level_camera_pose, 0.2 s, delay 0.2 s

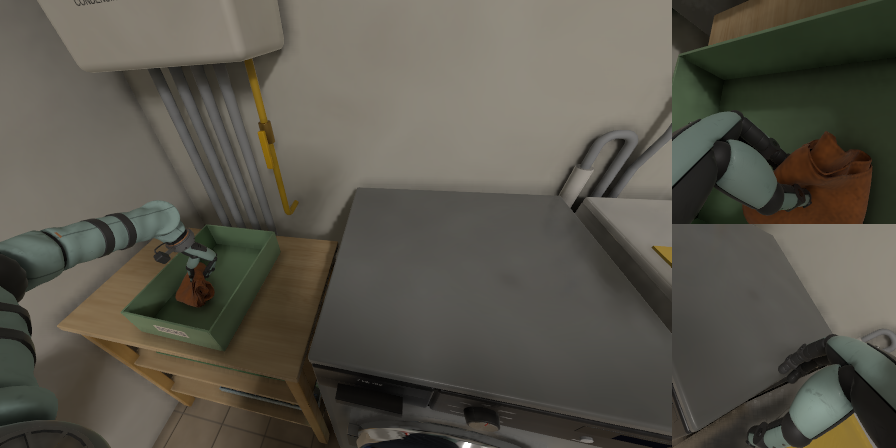R 504 324 92, 0 100 0, -20 0 98, 57, tips 13 4 105, 18 74 105, 3 74 105. L -412 520 442, -35 90 -25, -75 -43 -50, 9, tips 10 -18 105, 17 -38 104, 7 -40 107. Base. Head 24 28. Camera 1305, -5 63 77, 100 8 0
R626581273500600500480500598057t500500500i500500500m500500500 L397630361465590475425457450009t500500500i500500500m500500500 B500500500 E500500

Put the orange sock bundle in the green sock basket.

L405637366465590476425457450000t504474493i499510495m498508496
